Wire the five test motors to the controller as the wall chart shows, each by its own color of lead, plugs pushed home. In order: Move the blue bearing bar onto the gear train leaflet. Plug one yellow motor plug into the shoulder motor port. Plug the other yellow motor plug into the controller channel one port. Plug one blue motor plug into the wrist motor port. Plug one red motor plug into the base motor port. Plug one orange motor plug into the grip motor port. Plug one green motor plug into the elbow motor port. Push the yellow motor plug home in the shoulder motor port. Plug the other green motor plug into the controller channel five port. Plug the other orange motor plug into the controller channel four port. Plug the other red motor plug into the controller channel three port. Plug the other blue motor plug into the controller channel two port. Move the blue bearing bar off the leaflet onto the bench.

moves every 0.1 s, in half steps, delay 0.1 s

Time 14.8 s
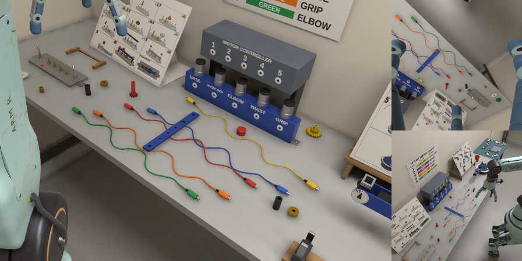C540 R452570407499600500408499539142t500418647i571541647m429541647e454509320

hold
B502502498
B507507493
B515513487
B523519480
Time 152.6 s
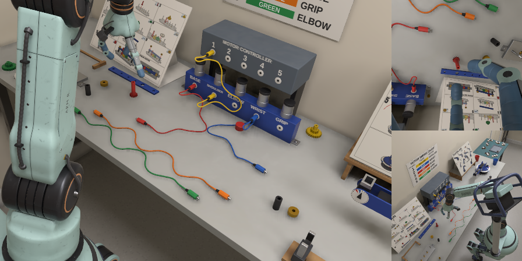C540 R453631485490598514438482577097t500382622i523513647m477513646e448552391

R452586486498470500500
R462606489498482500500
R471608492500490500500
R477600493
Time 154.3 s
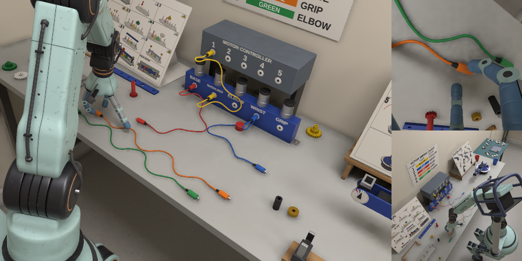C540 R438677480487599511425483564097t500382622i523513647m477513646e449557407

R500514498
hold
hold
hold
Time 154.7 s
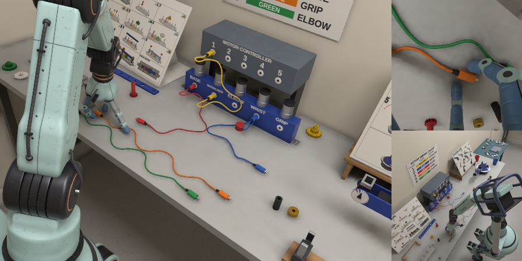C540 R438680479487599511425483564097t500382622i523513647m477513646e449558409

Ri493496501m507496501
hold
Ri492496501m507496501
Ri491495500m508495500
Ri492495500m508495499
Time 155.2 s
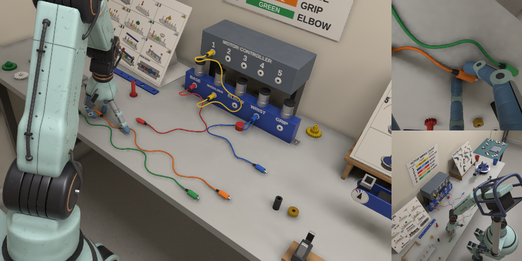C540 R438680479487599511425483564087t500382622i516510649m484509648e449558408

Ri491494499
Ri490493497m509496497
R502504500m513496496
Rm515497495
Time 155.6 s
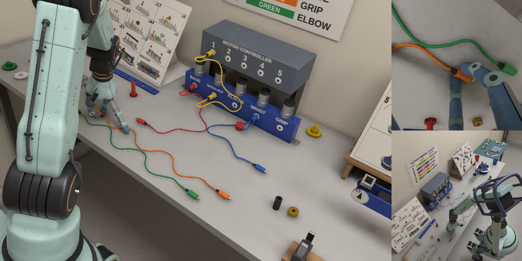C540 R438679479487599511425483564081t500382622i513507650m488505648e449558408

Rm517498493
Rm518499491
Rm517501492
R502502498t500520517i486494487m510496485
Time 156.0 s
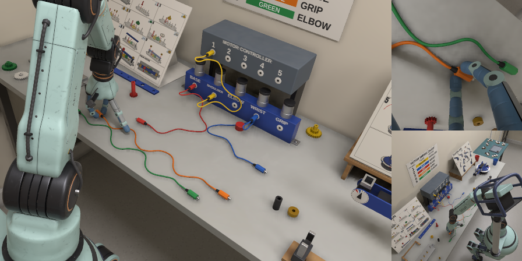C540 R438679479487599511425483564080t500382622i514507651m490504648e449558408

R503486496t500548525i485493482
R505466495
R507446493t500530507
R509436491t500524501
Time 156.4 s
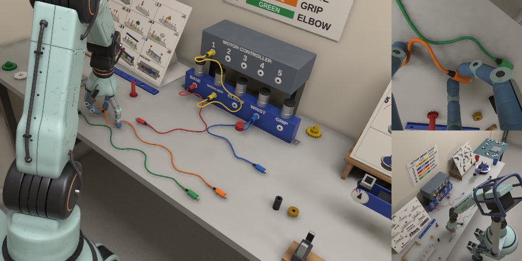C540 R439674478487599511425483564050t500426646i513503642m489500639e449557405

R511436491t500521500
R509440493t500518500
R507450493t500513500
R505460495t500512495
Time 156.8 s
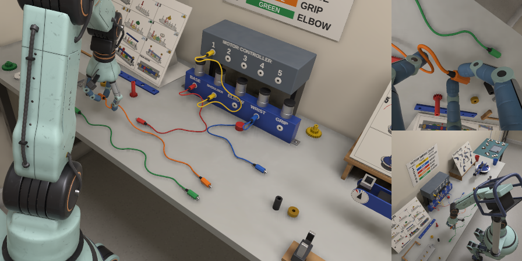C540 R441660477487599511425483564034t500450646i514503641m489500638e448553396

R504474498t500512491
R502484498t500512489
R502490500t500513491
hold
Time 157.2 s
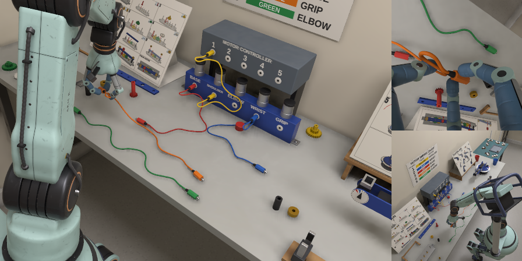C540 R442655476487599511425483564023t500467635i514503641m489499638e448552391

R500500500
hold
Rt500500502
Rt500498507
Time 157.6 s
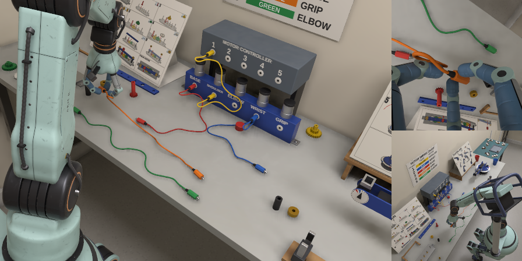C540 R442655476487599511425483564019t500472633i513503641m489499638e448552391

Rt500499504
Rt500500502
hold
Rt500500501
Rt500499502
hold
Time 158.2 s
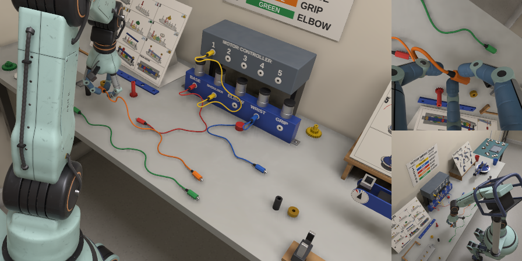C540 R442655476487599511425483564020t500471639i513503641m489499638e448552391

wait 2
R519496488502506504500
R539492471507514505500
R561488454511522509500
R579486442514528512500
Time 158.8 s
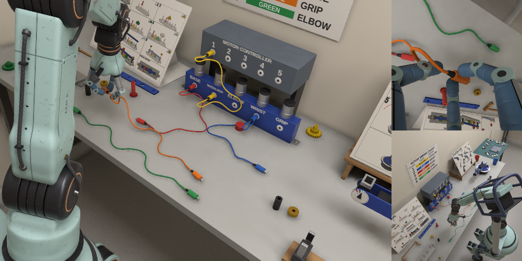C540 R446654473486598514429480567020t500470640i513503641m489499638e448551387

R589484437516532512500
R591482434516534512500
R591484434515534510500
R593486436515532508500
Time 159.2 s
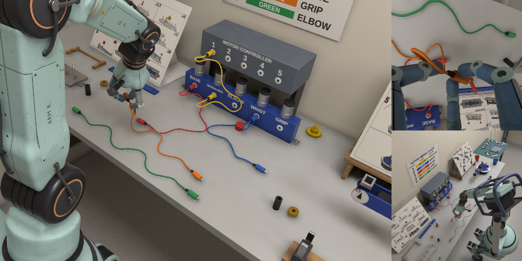C540 R465650460481594530449465578020t500470640i513503641m489499638e442549374

R595488440511532505500
R600490443506534503500
R601494449502534500500
R603496451500534498500
